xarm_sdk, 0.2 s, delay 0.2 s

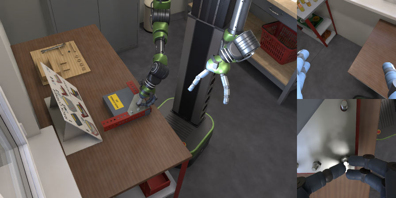R 464 3 66, -1 0 -100, -96 29 1, 1, tips 0 -10 129, 12 11 130, -12 6 129. L 511 338 434, 62 16 -77, 12 -99 -11, 126, tips 0 75 145, 12 -74 147, -12 -74 147. Base. Camera 1267 600 1229, -54 -39 -74, -63 78 4
right.set_servo_cartesian([464.0, 3.2, 66.2, 179.5, 0.1, -107.1])
right.set_gripper_position(7)
right.move_thumb(0.0, -9.6, 128.8)
right.move_index(11.5, 11.3, 130.5)
right.move_middle(-11.5, 5.7, 129.0)
left.set_servo_cartesian([511.5, 337.8, 434.1, -172.0, -39.3, 2.1])
left.set_gripper_position(850)
left.move_thumb(0.0, 75.2, 145.4)
left.move_index(11.5, -74.1, 146.5)
left.move_middle(-11.5, -74.1, 146.5)
base.move(0.0, 0.0, 0.0)

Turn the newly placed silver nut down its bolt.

right.set_servo_cartesian([468.9, -2.3, 65.1, 180.2, 0.1, -173.2])
right.set_gripper_position(1)
right.move_thumb(0.0, -4.6, 125.8)
right.move_index(11.5, 6.3, 128.5)
right.move_middle(-11.5, 4.7, 129.0)
left.set_servo_cartesian([511.9, 338.4, 433.7, -172.1, -39.3, 2.1])
